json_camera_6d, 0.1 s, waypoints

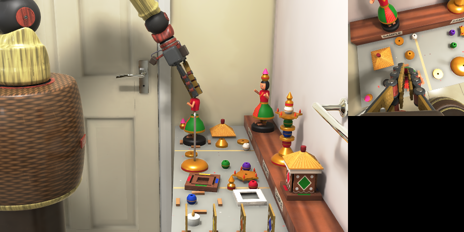R 73 -87 1723, 48 87 15, -20 28 -94, 7. Camera 591, -1 -96 -28
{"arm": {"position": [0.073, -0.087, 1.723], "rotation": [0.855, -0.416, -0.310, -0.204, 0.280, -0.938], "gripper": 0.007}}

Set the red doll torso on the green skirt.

{"arm": {"position": [0.073, -0.077, 1.725], "rotation": [0.855, -0.415, -0.310, -0.204, 0.280, -0.938], "gripper": 0.008}}
